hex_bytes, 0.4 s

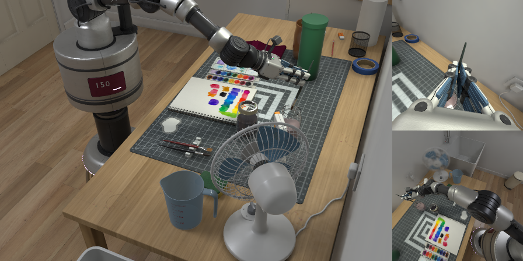R 325 768 1189, 89 45 8, 9 0 -100, 6. Camera 1032, -2 64 77, 100 4 0

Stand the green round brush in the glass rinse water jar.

53F8008EE800800800FFC
